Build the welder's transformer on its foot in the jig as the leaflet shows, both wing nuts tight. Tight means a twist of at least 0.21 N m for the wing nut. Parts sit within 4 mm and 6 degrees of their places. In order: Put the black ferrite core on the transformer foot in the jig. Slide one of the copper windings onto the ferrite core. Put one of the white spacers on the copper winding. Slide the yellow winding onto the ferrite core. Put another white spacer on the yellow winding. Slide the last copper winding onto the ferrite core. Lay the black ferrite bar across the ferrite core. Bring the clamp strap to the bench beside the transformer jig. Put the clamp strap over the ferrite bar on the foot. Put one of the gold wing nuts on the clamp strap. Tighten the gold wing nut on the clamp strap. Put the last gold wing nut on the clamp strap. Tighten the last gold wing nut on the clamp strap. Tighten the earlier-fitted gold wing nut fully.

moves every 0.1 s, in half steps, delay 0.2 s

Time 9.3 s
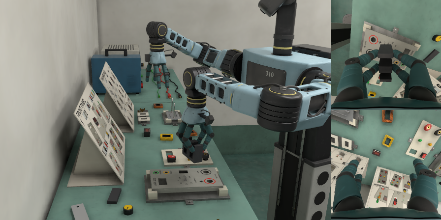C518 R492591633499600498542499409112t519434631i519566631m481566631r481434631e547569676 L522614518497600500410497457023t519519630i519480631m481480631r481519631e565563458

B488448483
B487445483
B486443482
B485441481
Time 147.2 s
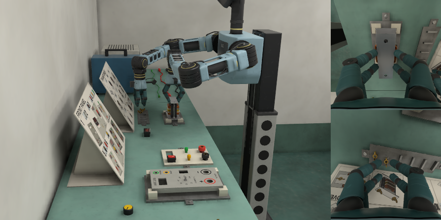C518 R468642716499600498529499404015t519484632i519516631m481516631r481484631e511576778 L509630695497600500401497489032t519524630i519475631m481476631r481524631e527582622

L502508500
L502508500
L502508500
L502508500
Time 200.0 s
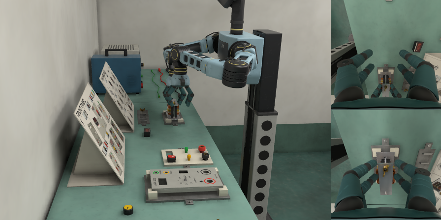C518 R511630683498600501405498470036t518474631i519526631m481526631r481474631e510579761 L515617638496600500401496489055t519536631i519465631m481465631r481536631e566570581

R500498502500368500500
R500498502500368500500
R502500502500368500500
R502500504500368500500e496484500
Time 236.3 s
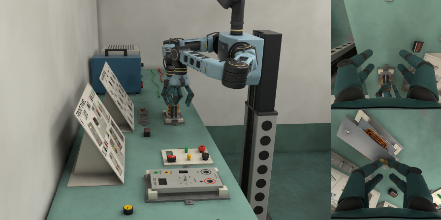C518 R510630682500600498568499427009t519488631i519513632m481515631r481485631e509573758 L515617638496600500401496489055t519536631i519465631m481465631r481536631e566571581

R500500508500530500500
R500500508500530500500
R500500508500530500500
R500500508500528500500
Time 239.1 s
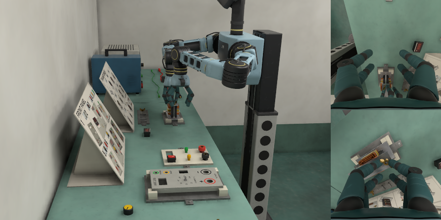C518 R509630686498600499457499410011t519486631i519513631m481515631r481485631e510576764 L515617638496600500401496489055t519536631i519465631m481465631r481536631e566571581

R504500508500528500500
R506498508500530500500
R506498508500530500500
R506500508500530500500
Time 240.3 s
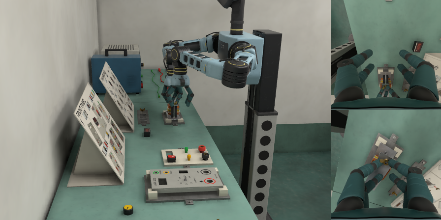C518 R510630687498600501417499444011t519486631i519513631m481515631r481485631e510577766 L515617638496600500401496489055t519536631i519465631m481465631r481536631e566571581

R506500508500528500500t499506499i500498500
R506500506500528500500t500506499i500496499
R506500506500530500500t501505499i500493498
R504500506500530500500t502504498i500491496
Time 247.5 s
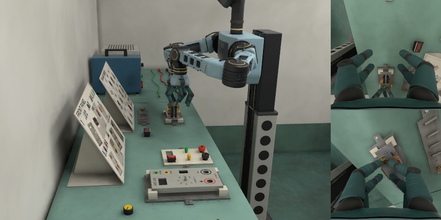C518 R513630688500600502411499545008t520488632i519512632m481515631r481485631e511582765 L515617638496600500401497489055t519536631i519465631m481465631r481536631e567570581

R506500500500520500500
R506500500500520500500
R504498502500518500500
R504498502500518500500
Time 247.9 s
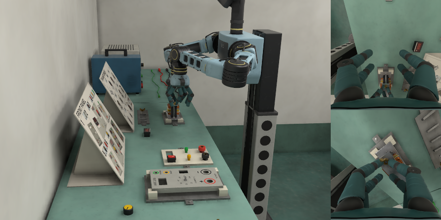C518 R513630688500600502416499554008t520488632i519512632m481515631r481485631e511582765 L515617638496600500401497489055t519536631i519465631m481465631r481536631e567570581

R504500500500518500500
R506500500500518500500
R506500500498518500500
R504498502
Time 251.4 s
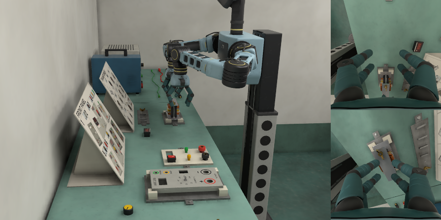C518 R508622692499600502403498524025t519480631i519520631m481520631r481480631e510577769 L515617638496600500401496489055t519536631i519465631m481465631r481536631e566571581

R471500527500458500500
R471498527500458500500
R469500529500458500500
R469500529500458500500
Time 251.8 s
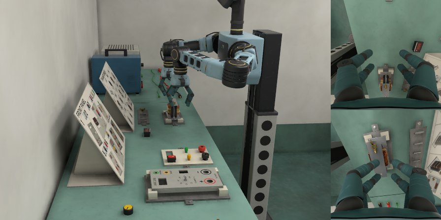C518 R503622696499600502400499499025t519480631i519520631m481520631r481480631e510576773 L515617638496600500401496489055t519536631i519465631m481465631r481536631e566571581

R469500531502458500500
R471500529502458500500
R471500529500458500500
R471500527500458500500
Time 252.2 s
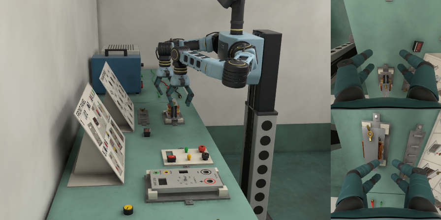C518 R498622701499600502403499474025t519480631i519520631m481520631r481480631e511576777 L515617638496600500401496489055t519536631i519465631m481465631r481536631e566571581

R471500527500458502500
R469500527500458502500
R469500527500458500500
R469500527500458500500
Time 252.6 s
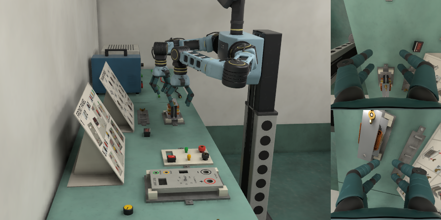C518 R493622705498600501413499450025t519480631i519520631m481520631r481480631e512575780 L515617638496600500401496489055t519536631i519465631m481465631r481536631e566571581

R471500527500458500500
R471500529500458500500e504490514
R471500529500458500500
R471500529500460500500
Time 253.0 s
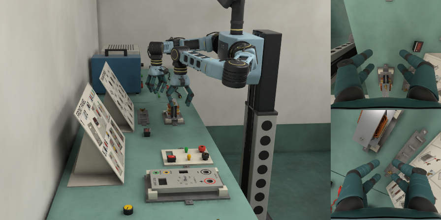C518 R487622711498600500431499428025t519480631i519520631m481520631r481480631e512574783 L515617638496600500401496489055t519536631i519465631m481465631r481536631e566571581

R471500527500460502500
R471500527500458502500
R471502527500458502500
R471506527500458500500
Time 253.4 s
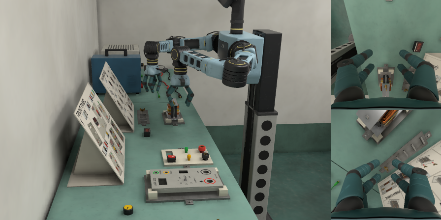C518 R482622715498600500448499415025t519480631i519520631m481520631r481480631e513573786 L515617638496600500401496489055t519536631i519465631m481465631r481536631e567570581

R473516527500458500500
R475532525502458500500
R477550525502458500500
R477564523500458500500
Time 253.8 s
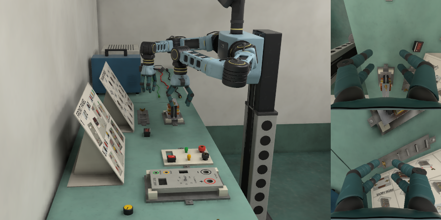C518 R478625719498600499471499404025t519480631i519520631m481520631r481480631e514574787 L515617638496600500401496489055t519536631i519465631m481465631r481536631e567570581

R477574521500458502500
R479576521500458502500
R481570519500462502500
R485554516500470502500
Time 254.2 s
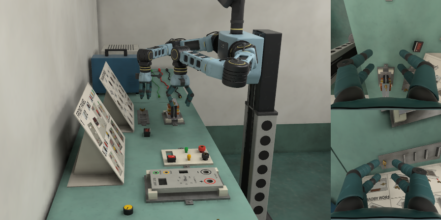C518 R474637723498600499496499400025t519480631i519520631m481520631r481480631e515578787 L515617638496600500401496489055t519536631i519465631m481465631r481536631e567570581

R492536512500480502500
R496518506
R500506504500496500500
hold
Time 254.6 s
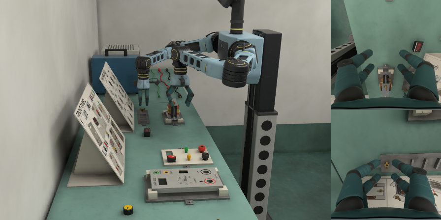C518 R471645725498600499510499401025t519480631i519520631m481520631r481480631e515581787 L515617638496600500401496489055t519536631i519465631m481465631r481536631e567570581

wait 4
R502500498
Re496494498
hold
hold
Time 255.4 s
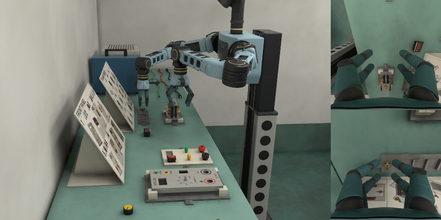C518 R471645725498600499511499401025t519480631i519520631m481520631r481480631e515581787 L515617638496600500401496489055t519536631i519465631m481465631r481536631e567570581

hold
R502498502
hold
R502500502t500505500i500495500m500495500r500505500
R502506500
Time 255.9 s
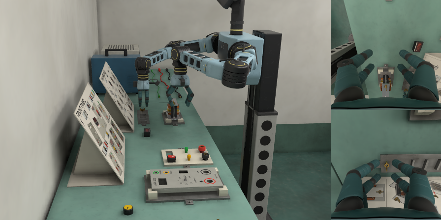C518 R471645725498600499511499401024t519480631i519520631m481520631r481480631e515580787 L515617638496600500401496489055t519536631i519465631m481465631r481536631e566571581

R502512500t500502499i500498499m500497499r500502499
R502520500t500507497i500489496m500488496r500511496
R502524500t500503499i500496499m500496499r500503499
R502526500t500507498i500491497m500490497r500509497
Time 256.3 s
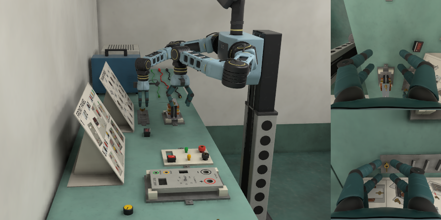C518 R471647725498600499511499401014t519485630i519515630m481514630r481486630e515581787 L515617638496600500401496489055t519536631i519465631m481465631r481536631e566571581

R502522498t500509497i500487495m500487494r500513495
R502518498t500497502i500504502m500505502r500495502
R502512500
hold
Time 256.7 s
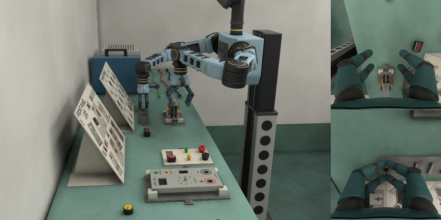C518 R471651724499600499511499401003t519490630i519508629m481508629r481491629e515583786 L515617638496600500401496489055t519536631i519465631m481465631r481536631e566571581

hold
Rt500499500i500502501
hold
Rm500501500
hold
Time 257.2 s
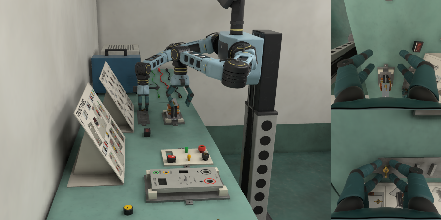C518 R471652725498600499511499401013t519485631i519515631m481515631r481485631e515583786 L515617638496600500401496489055t519536631i519465631m481465631r481536631e566571581

R502500500
R502502500
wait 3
Rt500505500i500495500m500495500r500504500
hold
Rt500505500i500494500m500495500r500504500
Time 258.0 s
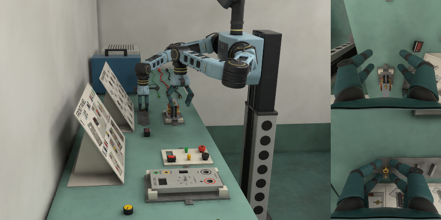C518 R471652724498600499511499401013t519485631i519515631m481515631r481485631e515584786 L515617638496600500401496489055t519536631i519465631m481465631r481536631e566571581

Rt500505500i500494500m500495500r500504500
Rt500505500i500494500m500495500r500504500
Rt500505500m500495500r500504500
Rm500498500r500504501
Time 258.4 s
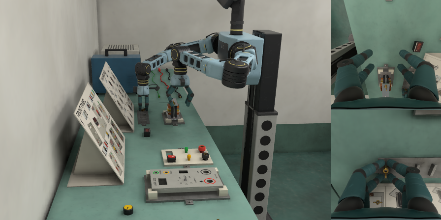C518 R471652724498600499511499401000t519493631i519507632m481508631r481490631e515584786 L515617638496600500401496489055t519536631i519465631m481465631r481536631e566571581

Rt500503498i500494497m500495498r500504498
Rt500506496i500488494m500490495r500509495
Rt500510495i500483491m500484492r500514492
Rt500510495i500483491m500484491r500515492
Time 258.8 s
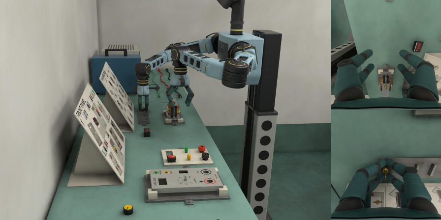C518 R471652724498600499511499401000t519494631i519506631m481507631r481492631e515584786 L515617638496600500401496489055t519536631i519465631m481465631r481536631e566571581

hold
Rm500485492r500514493
hold
hold
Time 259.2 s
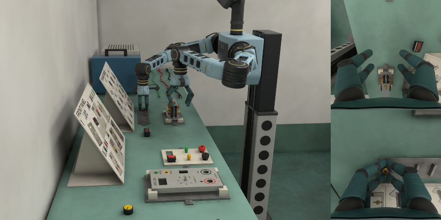C518 R471652724498600499511499401000t519495630i519506631m481506631r481492630e515584786 L515617638496600500401496489055t519536631i519465631m481465631r481536631e566571581

hold
R502494502
R502490502
R504484500
R504480500500498500500
R504476500500490500500
R504474500500482500500
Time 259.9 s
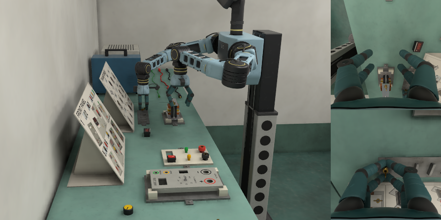C518 R471651724498600499511499401000t519495630i519506631m481506631r481492630e515583786 L515617638496600500401496489055t519536631i519465631m481465631r481536631e566571581

R508468498500472500500
R510464498500466500500
R510460498500462500500
R512460498500460500500
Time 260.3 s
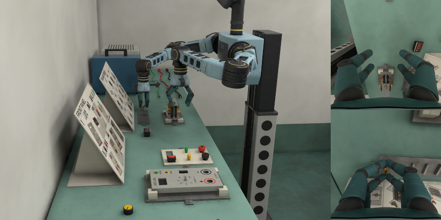C518 R472645724498600499525499403000t519495630i519506631m481506631r481492630e515581787 L515617638496600500401497489055t519536631i519465631m481465631r481536631e566571581

R512460498500458500500
R512460496500458500500
R510458496500460500500
R510458496500460500500e496476500
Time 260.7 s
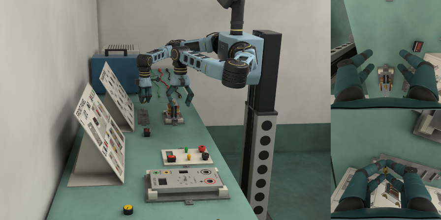C518 R474639724498600499545499411000t519495630i519506631m481506631r481492630e515578788 L515617638496600500401497489055t519536631i519465631m481465631r481536631e566571581

R510458496500460500500
R512460496500458498500
R512462496500458498500
R514464496500460500500
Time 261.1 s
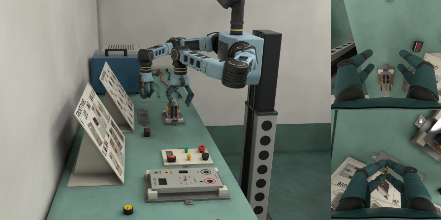C518 R475632723499600498565499424000t519495630i519506631m481506631r481492630e514574789 L515617638496600500401497489055t519536631i519465631m481465631r481536631e566571581

R516468497500460500500
R518474495500460500500
R522478493500460500500
R522482491500458500500
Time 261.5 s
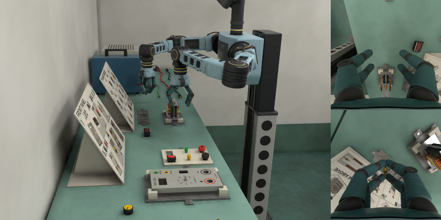C518 R477626723499600498582499442000t519495630i519506631m481506631r481492630e514572789 L515617638496600500401497489055t519536631i519465631m481465631r481536631e566571581

R526486491500458500500
R526490489500458500500
R528494489500460500500
R530496489500460500500
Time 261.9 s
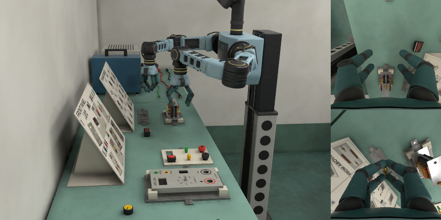C518 R481624722500600498593499464000t519495630i519506631m481506631r481492630e514571789 L515617638496600500401497489055t519536631i519465631m481465631r481536631e566571581

R532496489500460500500e498494498
R530496489500460500500 Le498498500
R530496489500460498500
R530496489500458498500
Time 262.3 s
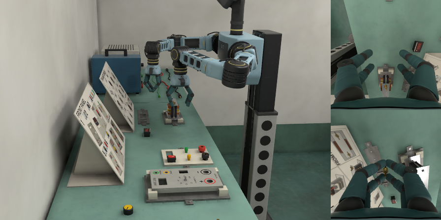C518 R485623720500600498599500487000t519495630i519506631m481506631r481492630e514571789 L515617638496600500401496489055t519536631i519465631m481465631r481536631e566571581

R532498489500458500500
R532498489500460500500
R530498489500460500500
R530498489500460500500
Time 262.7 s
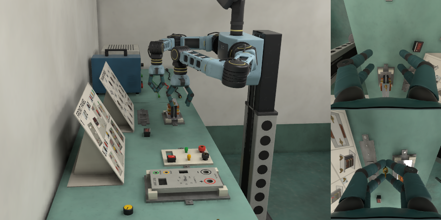C518 R490623718501600498599499512000t519495630i519506631m481506631r481492630e514570789 L515617638496600500401497489055t519536631i519465631m481465631r481536631e566571581

R528496489500458500500
R530496489500458500500
R530496489500460500500
R530498489500460500500
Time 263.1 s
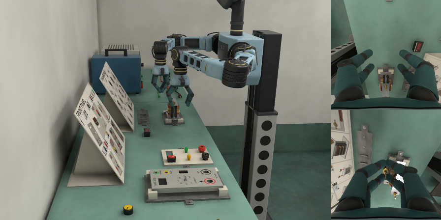C518 R495622716501600499593500536000t519495630i519506631m481506631r481492630e514570788 L515617638496600500401496489055t519536631i519465631m481465631r481536631e566571581

R530496489500460500500
R530496489500460498500
R530496489500458498500
R530498489500458500500
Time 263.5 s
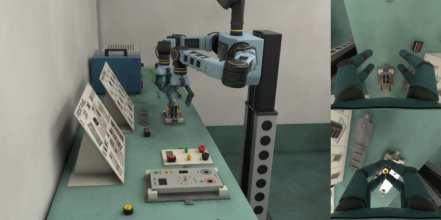C518 R499622713501600499582499557000t519495630i519506631m481506631r481492630e513570787 L515617638496600500401496489055t519536631i519465631m481465631r481536631e566571581

R530498489500460500500
R530498489500460500500e496492490
R528498489500460500500
R526500491500458500500
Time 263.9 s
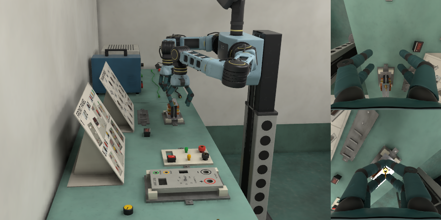C518 R504622711502600500563499577000t519495630i519506631m481506631r481492630e513570785 L515617638496600500401496489055t519536631i519465631m481465631r481536631e566570581

R522506493500458500500
R518512495500460500500
R512520498500460500500
R506522500500460500500
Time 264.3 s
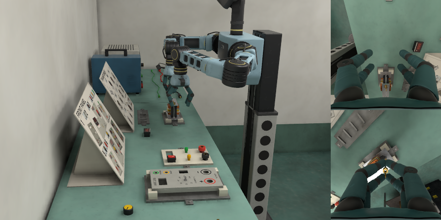C518 R508622709501600501542499591000t519495630i519506631m481506631r481492630e512570784 L515617638496600500401496489055t519536631i519465631m481465631r481536631e566570581

R504520502500468500500
R502516502500476500500
hold
hold
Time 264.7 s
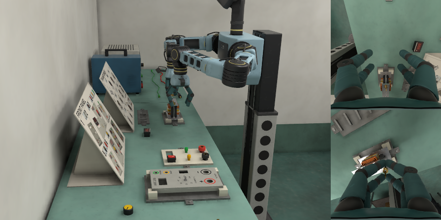C518 R508626709501600501525499597000t519495630i519506631m481506631r481492630e512572784 L515617638496600500401496489055t519536631i519465631m481465631r481536631e566570581

hold
hold
R500502502
R496504502
R496504502
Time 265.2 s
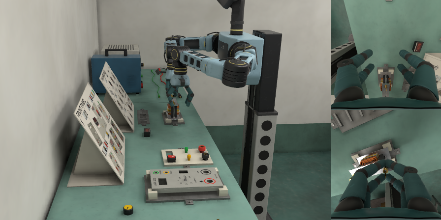C518 R508627709501600501521499598000t519495630i519506631m481506631r481492630e512572784 L515617638496600500401496489055t519536631i519465631m481465631r481536631e566570581

R498504502
hold
hold
hold
